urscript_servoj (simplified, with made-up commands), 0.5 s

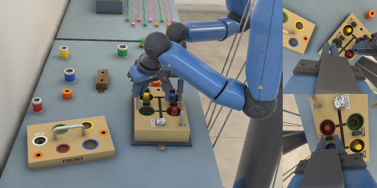R joints -35 -27 127 19 -86 -54, 237 -21 84, 1 39 -92, 100 -1 0, 34. L joints -20 -13 130 15 -99 -35, 364 53 155, 20 -34 -92, -86 -51 0, 11. Torso joints 795. Base. Camera 398 1070 827, -4 -83 -56, -100 2 4
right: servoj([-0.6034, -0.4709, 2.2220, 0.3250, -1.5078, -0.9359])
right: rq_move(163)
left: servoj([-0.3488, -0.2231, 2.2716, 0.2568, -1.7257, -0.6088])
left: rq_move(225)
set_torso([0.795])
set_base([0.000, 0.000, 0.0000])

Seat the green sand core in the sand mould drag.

right: servoj([-0.2154, -0.4513, 2.3094, 0.3045, -1.6745, -1.0006])
right: rq_move(108)
left: servoj([-0.6044, -0.1981, 2.2671, 0.2059, -1.7174, -0.4800])
left: rq_move(254)
set_base([0.000, 0.000, 0.0001])
